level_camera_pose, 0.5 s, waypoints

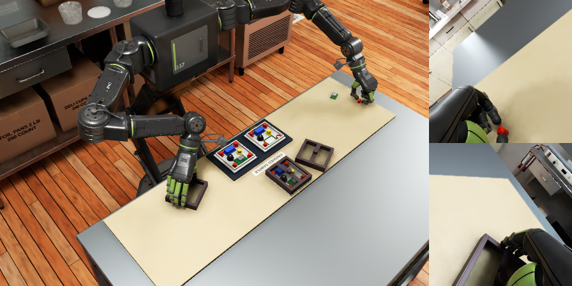R -87 1084 847, 0 100 0, -34 0 -94, 96, tips 15 -13 123, 22 106 124, 4 105 126, -12 105 122, -28 100 105. L 583 1105 1308, 0 100 0, -66 0 75, 6, tips 17 -32 107, 18 -62 108, 7 -44 74, -10 -40 66, -21 -39 59. Base. Camera 1122, 0 72 70, 100 0 0
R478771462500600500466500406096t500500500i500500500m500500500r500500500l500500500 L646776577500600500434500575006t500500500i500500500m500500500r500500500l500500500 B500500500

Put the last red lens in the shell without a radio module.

R478771462500600500466500406090t500508502i499497501m500497501r500499500l500501500 L646776577500600500434500575000t500497500i501507500r500501500 B499500500
